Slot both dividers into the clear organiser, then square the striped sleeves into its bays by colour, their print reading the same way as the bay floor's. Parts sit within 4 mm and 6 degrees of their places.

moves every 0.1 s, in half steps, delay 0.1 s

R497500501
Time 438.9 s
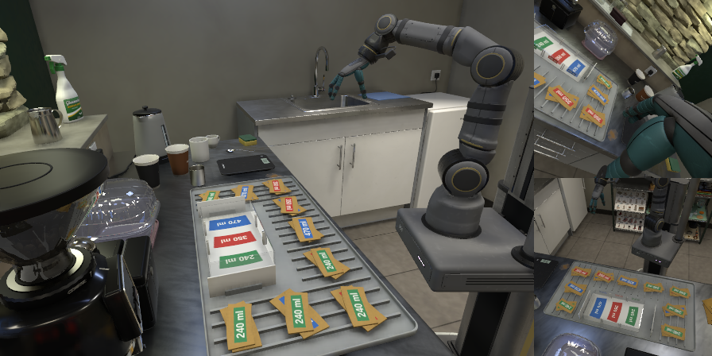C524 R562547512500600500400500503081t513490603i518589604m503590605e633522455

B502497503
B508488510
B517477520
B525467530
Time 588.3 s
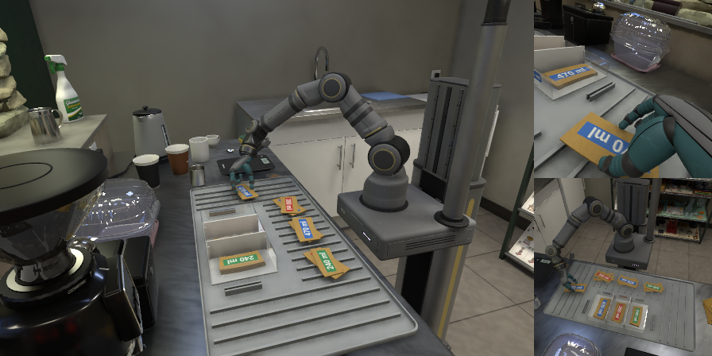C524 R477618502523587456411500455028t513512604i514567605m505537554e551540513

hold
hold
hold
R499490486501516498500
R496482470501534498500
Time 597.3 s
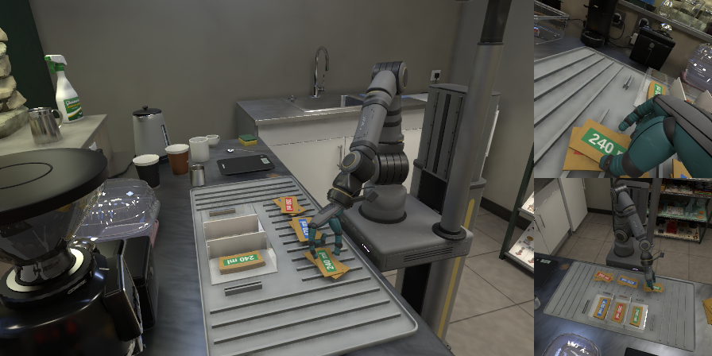C524 R531617409508592460402500481025t512513604i513565605m505537562e585532492

R498520499
R500518500
R499512502
Rt500501500
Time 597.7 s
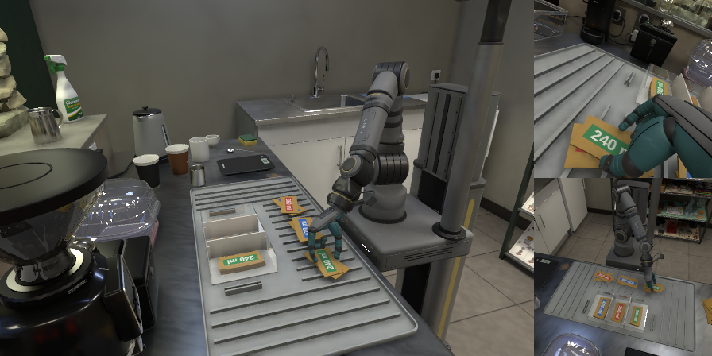C524 R531620409508591460402501482025t512513604i513565605m505537562e585532489

R499504502498500499500t500505500i500495500m500500499
R500504500494500499500t500509499i501491499m500500497
R499504502492500498500t500510499i501490499
R499504502492500498500t500510498i501491498m500500497
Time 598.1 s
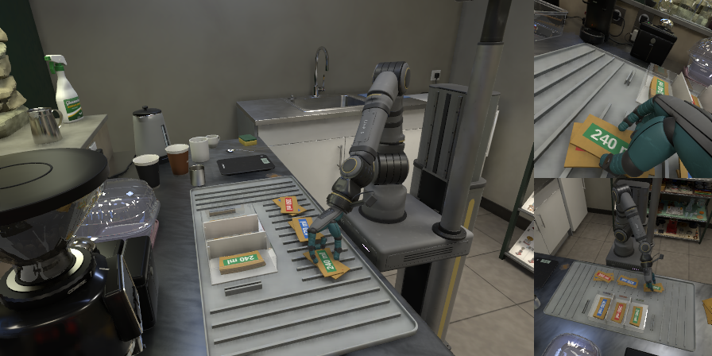C524 R531620409509591459402501482022t513515604i513563605m505537561e585532489

R499504502492500498500m500500497
R499504502492500498500
R497504501492500498500
R500502500492500498500m500500497
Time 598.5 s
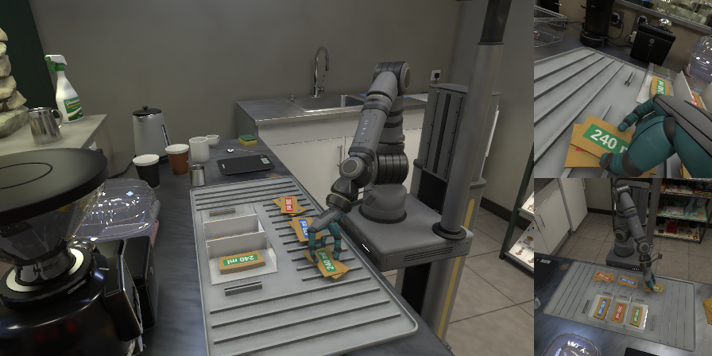C524 R531620409509588454402501481022t513515604i513563605m505537557e585532490

R500498500
R500492500
R498482499m500500498
R497474501t500506499i500494499m500501498
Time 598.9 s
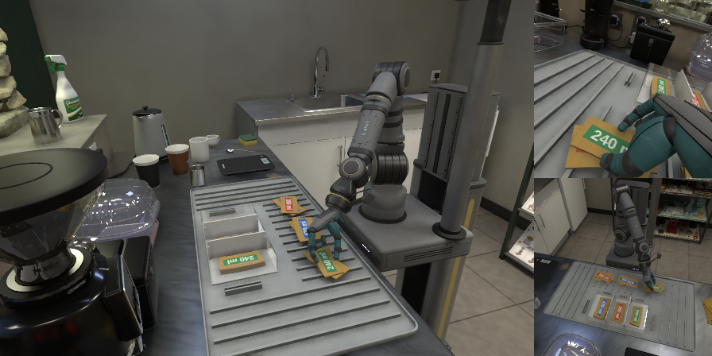C524 R531620409510587451402501481022t513515604i513563605m505537555e585532491

Rt500504500i500497500m500501500
Rm500500502
R500496500
Rm500499502
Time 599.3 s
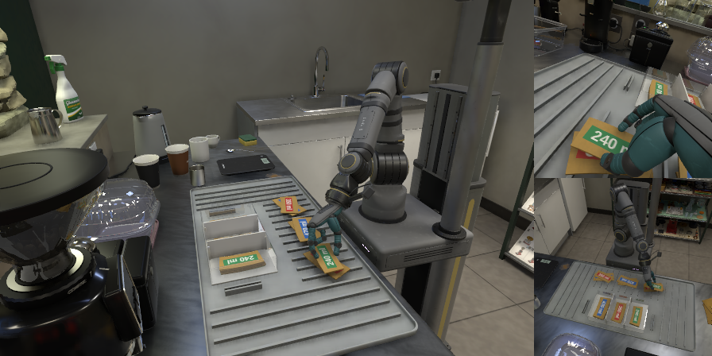C524 R531617409510587451402501481022t513516604i513563605m505538554e585532493

hold
R499500502
hold
hold
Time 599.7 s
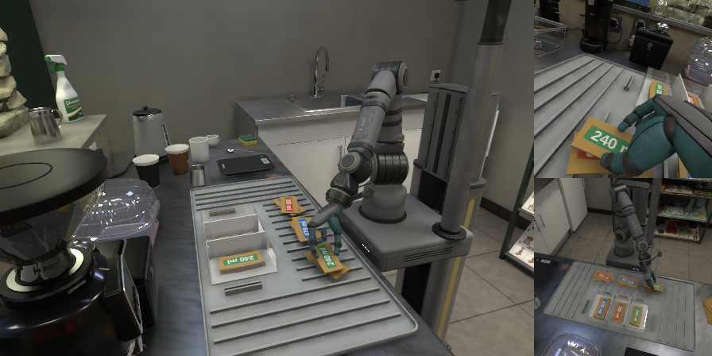C524 R531616409510587451402501481022t513516604i513563605m505537556e585532494

hold
Re507500495
Re515500490
hold
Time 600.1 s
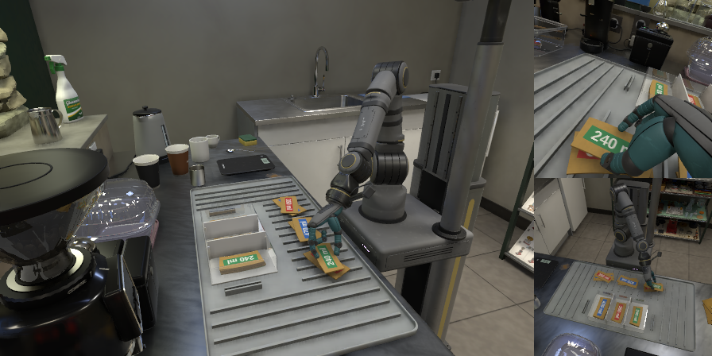C524 R531616409510587451402501481022t513516604i513563605m505537556e586532494

Re520498486
hold
Re520498484
hold
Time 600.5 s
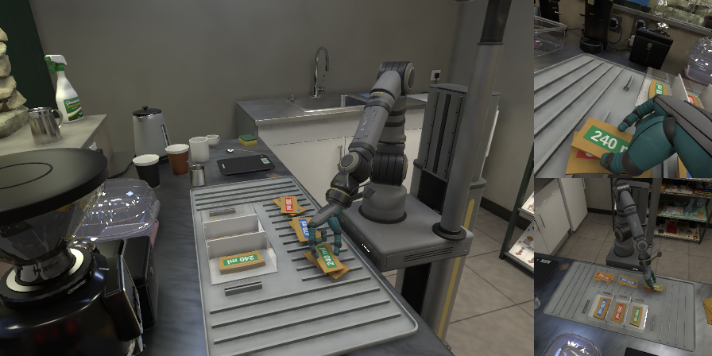C524 R531616409510587451402501482022t513516604i513563605m505537556e588532491

Re517500487
hold
Re516500488
hold
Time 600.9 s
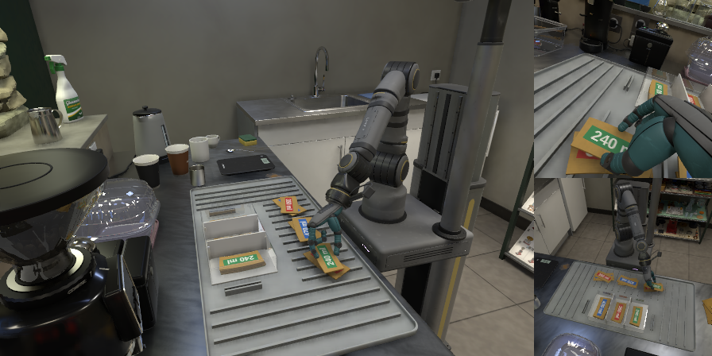C524 R531616409510587451402501481022t513516604i513563605m505537556e591532489

Re514502487
hold
hold
Re508500493
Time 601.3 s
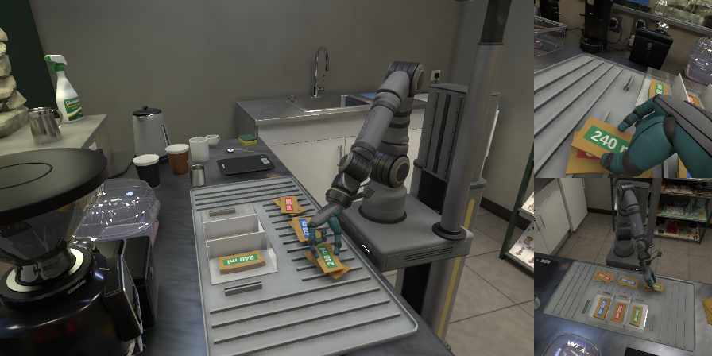C524 R531616409510587451402501482022t513516604i513563605m505537556e593532488

hold
hold
Re508502493
hold
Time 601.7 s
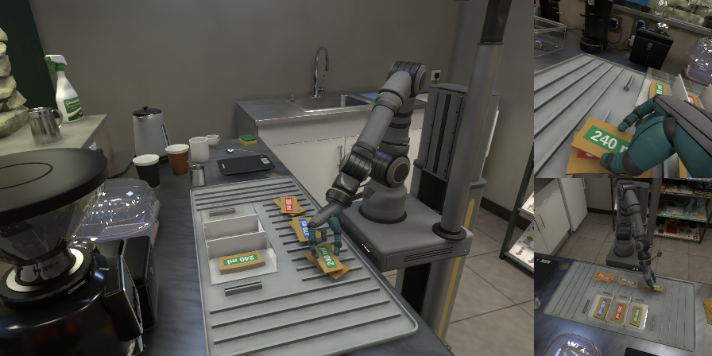C524 R531616409510587451402501481022t513516604i513563605m505537556e594532487

hold
R491488500501490503500e492498507
R481480501502480505500e475498520
R475474500503472506500
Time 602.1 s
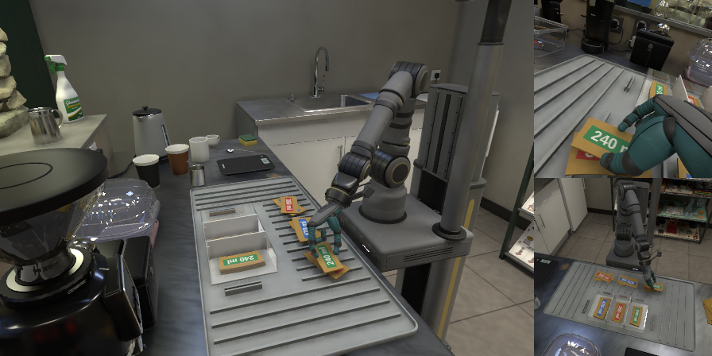C524 R530615409511587452402500479021t513516604i513563605m505537556e595532486

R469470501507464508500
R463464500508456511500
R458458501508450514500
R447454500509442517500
